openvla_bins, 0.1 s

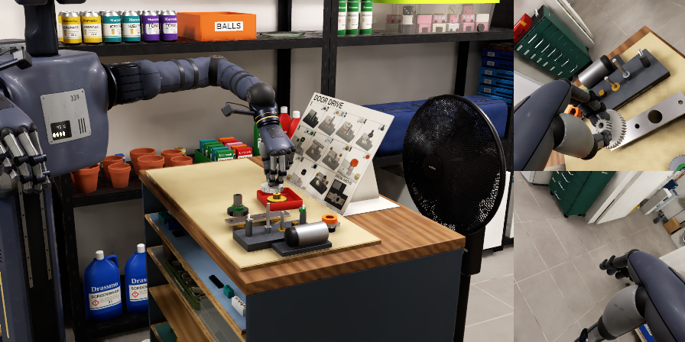R -374 8 953, 0 96 29, 82 17 -55, 96, tips 15 -12 123, 21 106 124, 4 106 125, -13 107 122, -28 104 102. L 38 21 1534, -1 95 30, -42 -28 87, 10, tips 16 -35 124, 24 -60 125, 6 -61 125, -10 -42 56, -22 -41 51. Base. Camera 590, 0 -96 -29

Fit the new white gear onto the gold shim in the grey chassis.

128 128 128 128 128 128 255 128 128 128 128 128 128 128 128 128 128 128 128 128 128 128 133 131 107 128 128 128 0 128 128 128 128 128 128 128 128 128 128 128 128 128 128 128 128 128 128
